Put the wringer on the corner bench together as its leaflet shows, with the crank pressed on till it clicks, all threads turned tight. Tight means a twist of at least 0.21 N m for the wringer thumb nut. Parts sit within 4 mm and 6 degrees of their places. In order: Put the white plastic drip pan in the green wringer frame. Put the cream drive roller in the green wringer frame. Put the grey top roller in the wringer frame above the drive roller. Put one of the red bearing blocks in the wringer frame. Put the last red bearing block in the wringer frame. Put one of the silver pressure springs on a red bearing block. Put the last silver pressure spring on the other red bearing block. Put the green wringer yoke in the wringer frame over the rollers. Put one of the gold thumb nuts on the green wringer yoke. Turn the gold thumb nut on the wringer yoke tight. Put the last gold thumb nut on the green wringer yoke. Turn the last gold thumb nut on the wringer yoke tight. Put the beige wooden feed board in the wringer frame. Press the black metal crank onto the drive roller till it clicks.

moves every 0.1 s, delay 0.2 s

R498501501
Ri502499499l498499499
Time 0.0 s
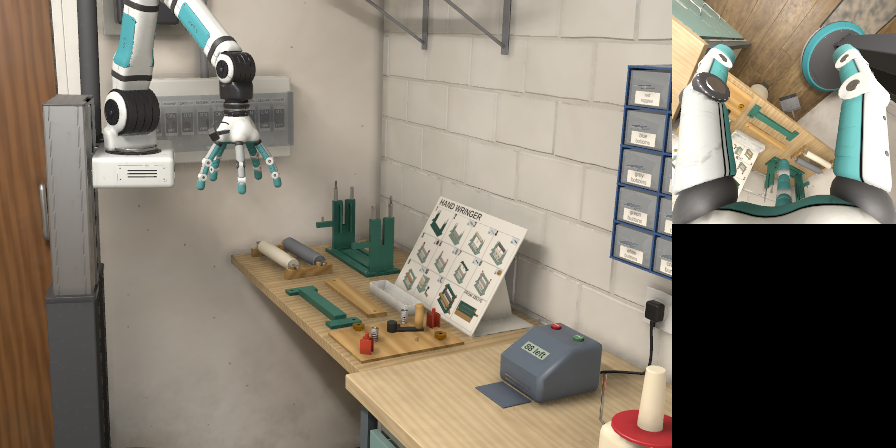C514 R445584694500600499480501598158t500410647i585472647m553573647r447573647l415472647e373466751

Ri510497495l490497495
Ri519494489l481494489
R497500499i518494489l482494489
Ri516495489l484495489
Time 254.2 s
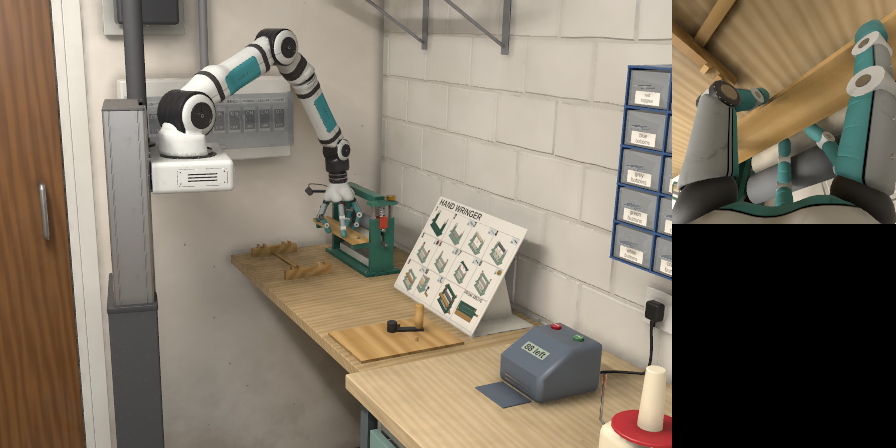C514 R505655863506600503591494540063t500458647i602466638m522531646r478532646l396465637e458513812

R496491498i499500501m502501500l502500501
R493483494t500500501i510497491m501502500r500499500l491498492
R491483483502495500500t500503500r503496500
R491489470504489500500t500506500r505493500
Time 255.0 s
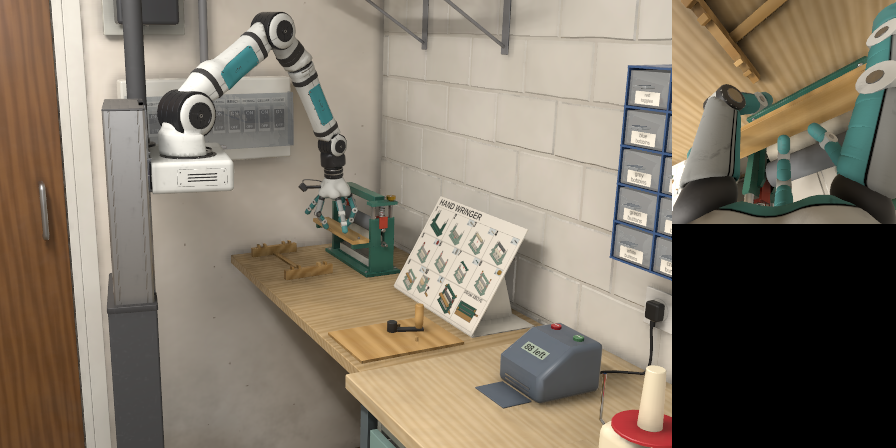C514 R501648849505599510583490555055t500467647i613463629m524533646r481526647l388463629e457502804

R499496463505484500500t500504499m498497500r502497499l500500501
R501497464504484500500t500501500m500500501r501499500l499500500
R503499463504484501500t500501500m499498501
R506500463505484501500m497496500
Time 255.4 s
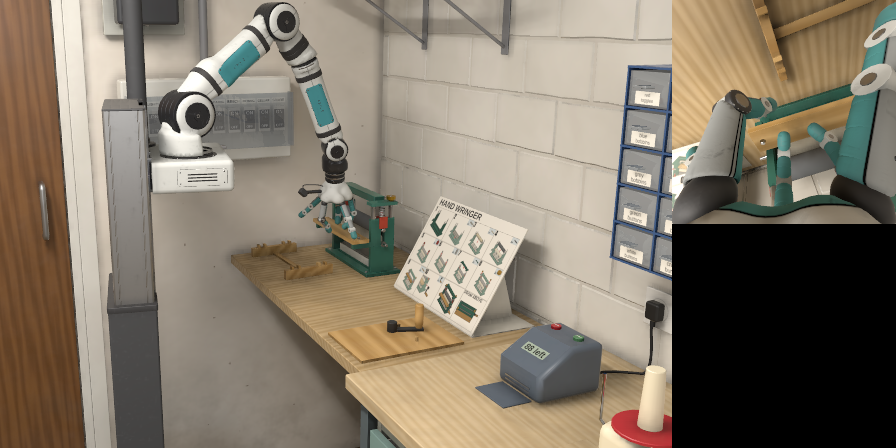C514 R501647833501598519568485572046t500473646i613463629m523532646r485521646l387463629e460496794

R509500463506483500500m495493500
R512501464506482500500m493491500
R515503465505483500500t500504499m498497499r503496499l501500501
R518504466505483500500t500513494i497501502m494492496r507490495l504501504
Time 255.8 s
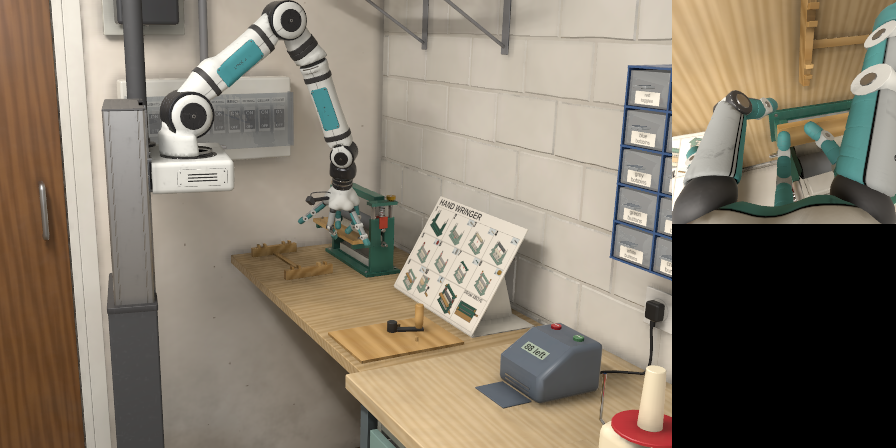C514 R504647817494596526548479585042t500474647i613463629m520528647r484521647l387463629e466495783

R520504467505483500500t500499500i500500499m499498500r500501500l501500500
R523505468505483500500t500498500i501500499m500499500r499501500
R523506470505484500500t500493504m500499502r496505503l498499498
R522506473505486500500t500497502m499499501l496499496
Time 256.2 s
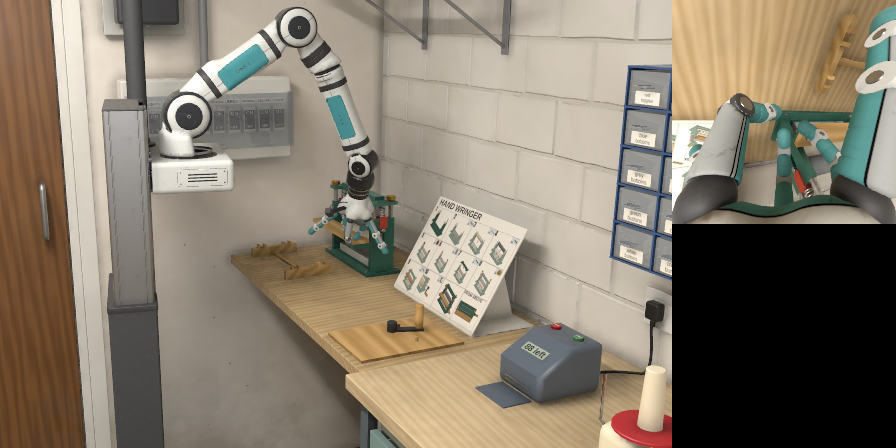C514 R513649803486594532524472593030t500479644i611464630m516522645r488517645l390464631e473499772

R519506476504488500500t500498501l496499496
R515507480503489500500
R511508485502492500500l497499497
R507510491501495500500
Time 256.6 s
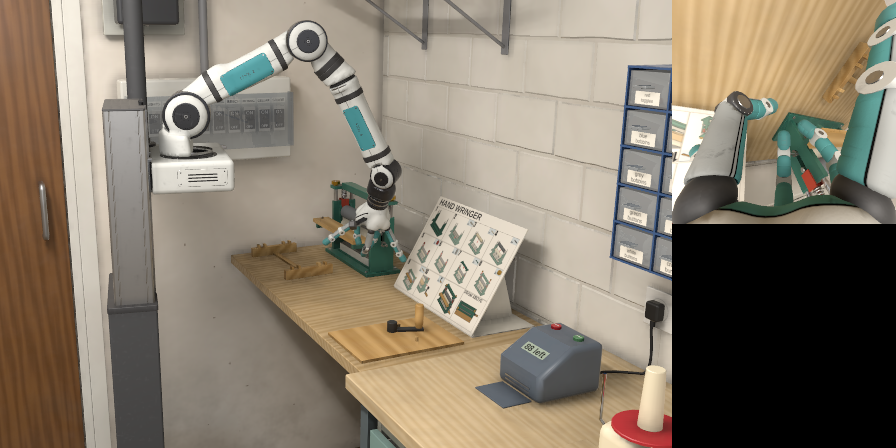C514 R522652792479591535504465594036t500474647i613464629m516521647r485520647l389464631e481507764

R503508495
hold
R499500499500500499500
hold
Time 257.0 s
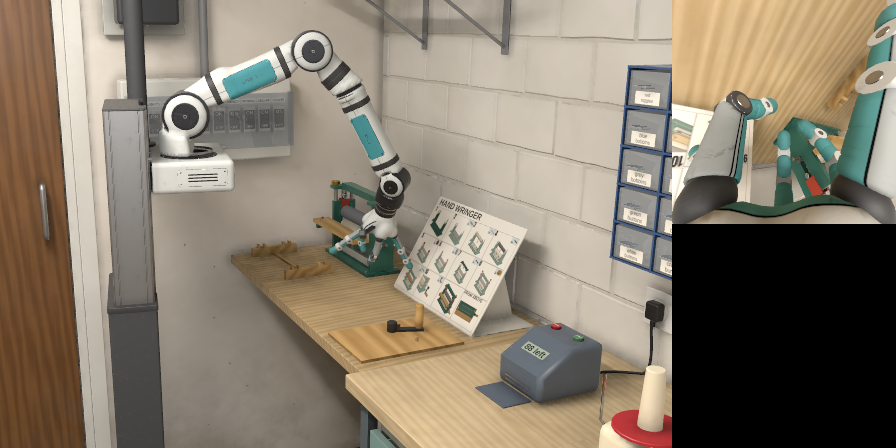C514 R525656788476591535498464593036t500474647i613464629m515521647r485520647l388464630e484513761

hold
B500497500
B500489500
B501478500
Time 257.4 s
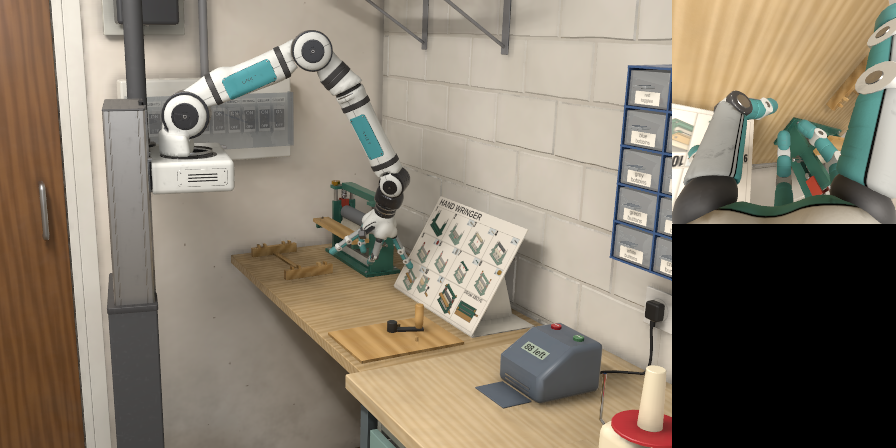C514 R525656788477591535498464593036t500474647i613464629m515521647r485520647l388464630e484513761

B502467500
B502458501
R500499498 B502450501
B503443500
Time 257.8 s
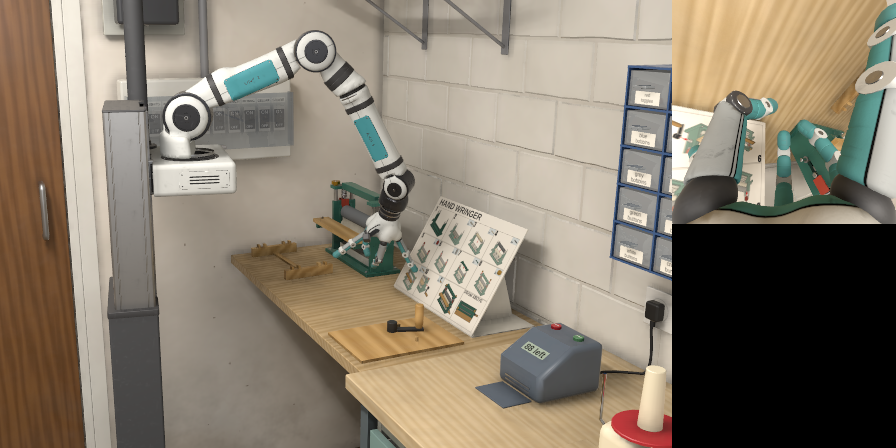C514 R529656778477591535498464593036t500474647i613464629m515521647r485520647l388464630e487513752

B502438500
B501436501
B501436501
B501437500
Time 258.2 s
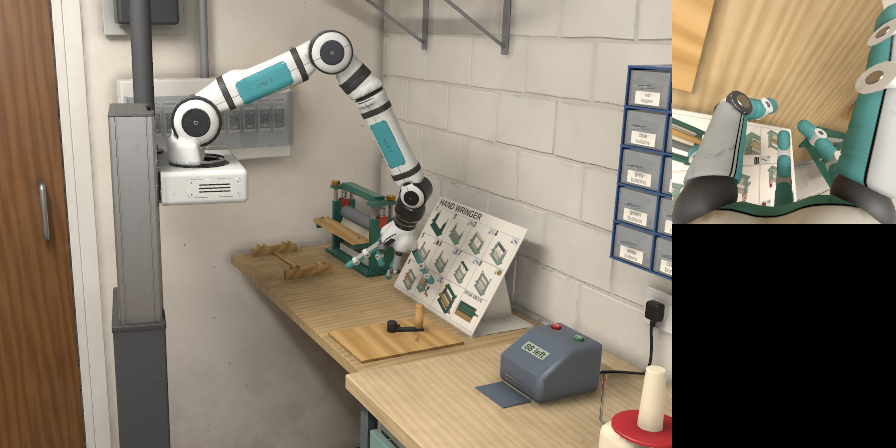C514 R537656753476591535498464593036t500474647i613464629m515521647r485520647l388464630e494513729

B501440499
B501445499
B501452500
B503460500
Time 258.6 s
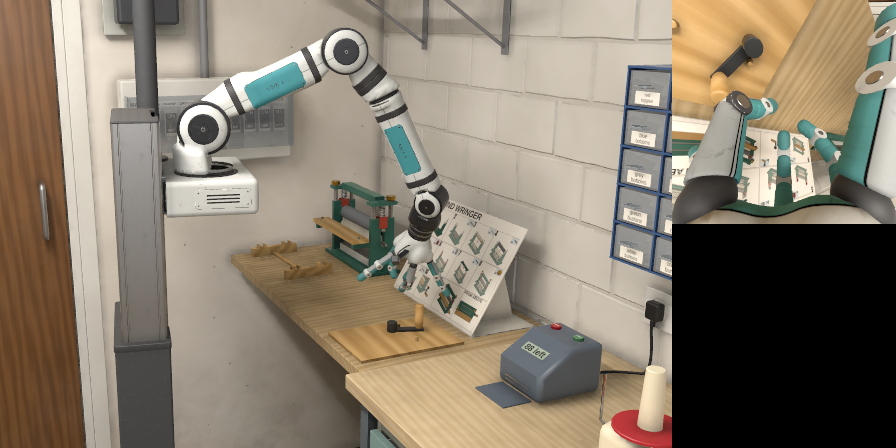C514 R543655726477591535497463593036t500474647i613464629m515521647r485520647l388464630e501511702

B505469500
B504479501
R497498501500500500500 B502490501
hold
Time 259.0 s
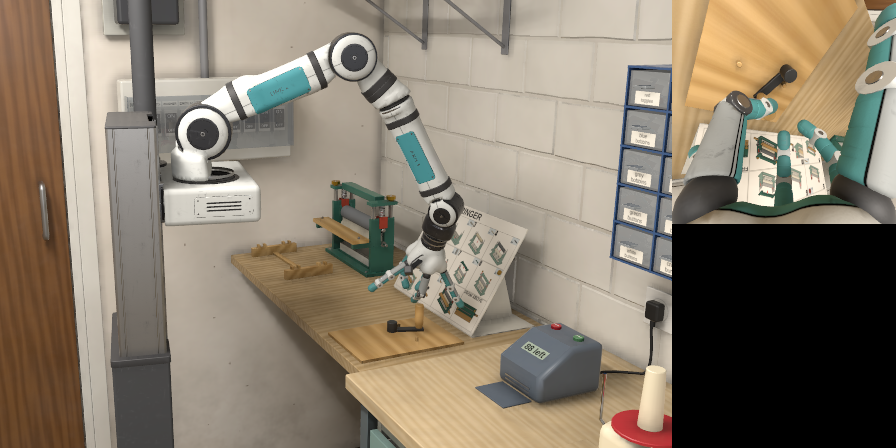C514 R550656711476591535498464593036t500474647i613464629m515521647r485520647l388464630e508514685

hold
hold
hold
hold
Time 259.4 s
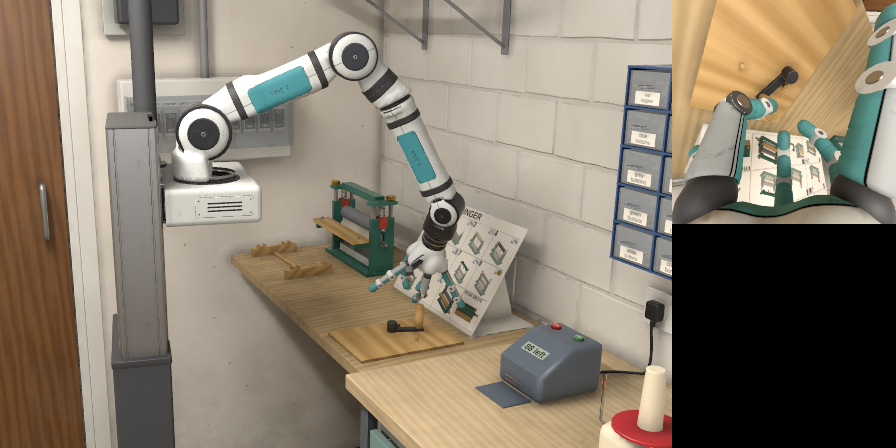C514 R550656710476591535498464593036t500474647i613464629m515521647r485520647l388464630e509513682

hold
hold
R503495501
R508492503
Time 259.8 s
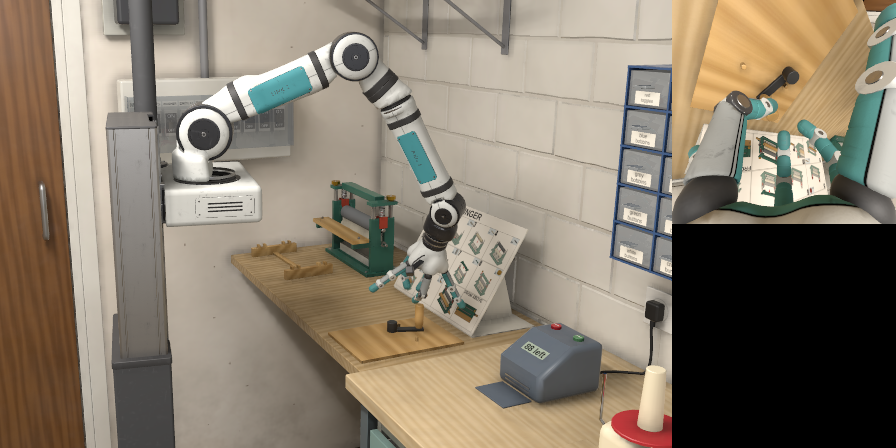C514 R550656710476591535498464593036t500474647i613464629m515521647r485520647l388464630e509514682

R513500504500499500500
R515512505
R511516504
R505513501
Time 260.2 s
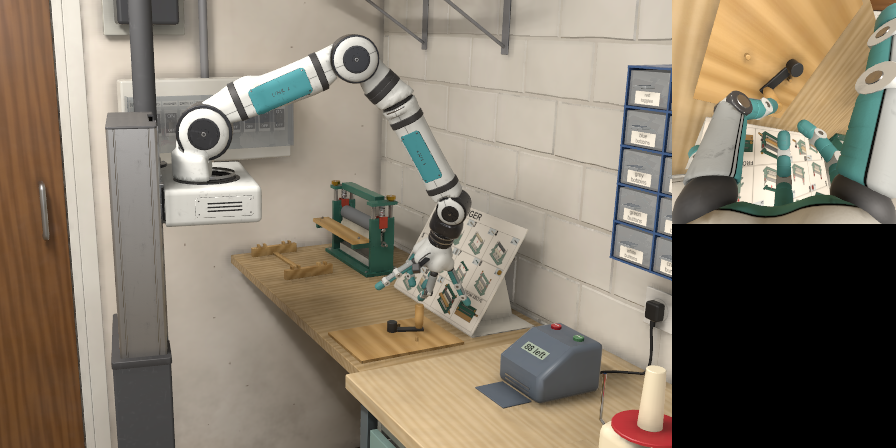C514 R554656712476591535497464593036t500474647i613464629m515521647r485520647l388464630e509515683

R500506499
R499501499
hold
hold
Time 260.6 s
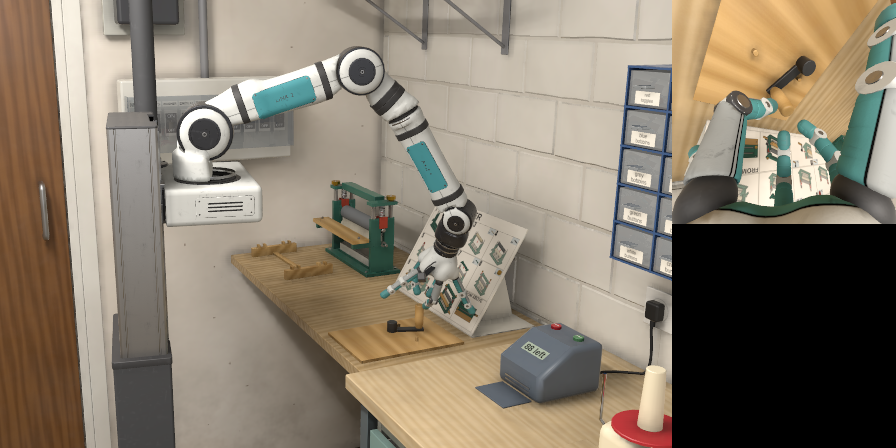C514 R556661712476591535497464593036t500474647i613464629m515521647r485520647l388464630e512521684

hold
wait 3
R498506503
R496513505
R494516506
